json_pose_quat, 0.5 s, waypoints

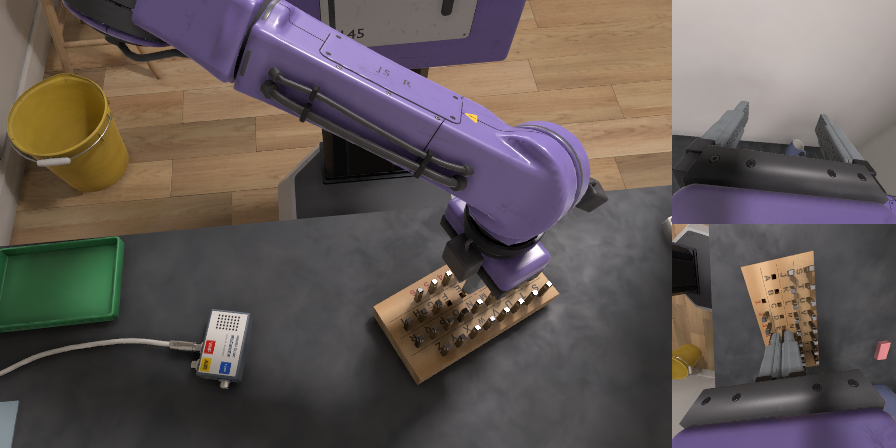R 468 42 93, 0 0 -100, 90 43 0, 5. L 561 274 416, 93 -37 -7, -33 -88 34, 94. Camera 672 -108 663, -45 1 -89, 8 100 -4
{"right": {"position": [0.468, 0.042, 0.093], "rotation": [0.000, 0.536, 0.844, -0.001], "gripper": 0.005}, "left": {"position": [0.561, 0.274, 0.416], "rotation": [0.244, 0.731, -0.012, 0.637], "gripper": 0.094}}

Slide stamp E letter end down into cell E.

{"right": {"position": [0.468, 0.042, 0.088], "rotation": [0.001, 0.536, 0.844, 0.000], "gripper": 0.000}}
